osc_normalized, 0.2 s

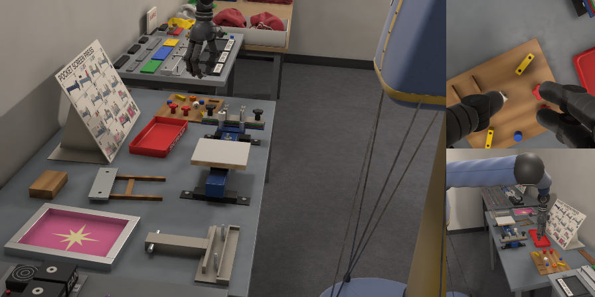R 729 -260 177, -1 2 -100, 56 83 1, 35, tips 0 -30 176, 15 28 178, -15 28 178. Base. Camera 475 1714 801, 8 -90 -42, -99 -11 5

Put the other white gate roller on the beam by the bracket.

[0.061, -0.156, -0.072, -0.007, -0.009, -0.360, 0.53, 0.000, 0.000, 0.000, 0.000, 0.000, 0.000, 0.000, 0.000, 0.000, 0.000, 0.000, 0.000]
